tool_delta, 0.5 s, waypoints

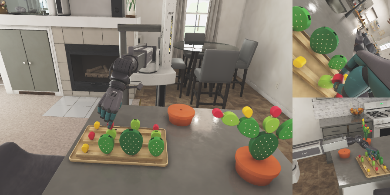R -132 406 604, -26 97 -3, -8 -5 -100, 0, tips 15 33 122, 17 59 122, 7 33 70, -8 29 64, -17 31 57. Base. Camera 507, 1 43 90, 100 -2 0

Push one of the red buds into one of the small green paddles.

R502499506500500500500t506535482i506468485m500500501r500500499l500500501 B500500500
